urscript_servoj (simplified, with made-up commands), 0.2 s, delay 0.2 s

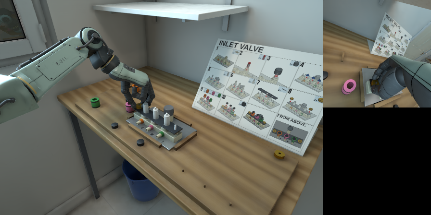R joints 29 4 99 -33 -82 58, 460 -329 89, 1 -3 -100, 2 -100 3, 15, tips 20 39 149, 31 73 149, 8 74 150, -13 51 67. Torso joints 784. Base. Camera -176 -351 448, 85 -8 -52, -11 -99 -2
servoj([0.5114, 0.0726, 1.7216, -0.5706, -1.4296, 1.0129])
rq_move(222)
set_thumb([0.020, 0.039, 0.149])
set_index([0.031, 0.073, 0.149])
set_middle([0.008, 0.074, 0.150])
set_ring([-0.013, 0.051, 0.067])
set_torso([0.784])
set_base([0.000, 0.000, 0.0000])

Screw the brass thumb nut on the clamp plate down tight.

servoj([0.5341, 0.0598, 1.7410, -0.5296, -1.3962, 0.9272])
rq_move(224)
set_thumb([0.021, 0.039, 0.148])
set_index([0.031, 0.074, 0.149])
set_middle([0.008, 0.075, 0.150])
